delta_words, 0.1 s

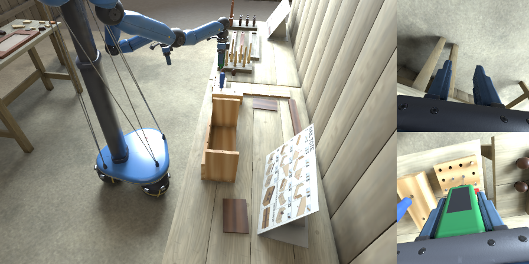R 140 796 1479, 1 100 -1, 17 1 99, 46. L -208 873 1604, 12 99 4, -19 -1 98, 36. Base. Camera 993, 0 69 72, 100 1 0

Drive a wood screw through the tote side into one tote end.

R down 3 away 1 tipaway 0 close 10 L right 1 tipaway 0 B500500500
